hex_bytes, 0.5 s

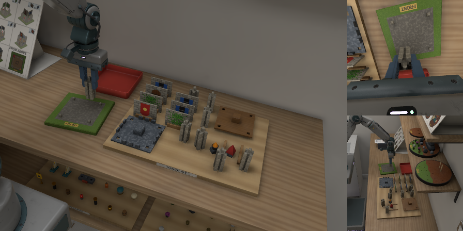R -210 572 837, 0 100 1, -95 0 30, 23. Camera 685, 6 63 78, 100 -9 0

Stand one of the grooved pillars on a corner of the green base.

6FEB599257FD7ED6C6FFF
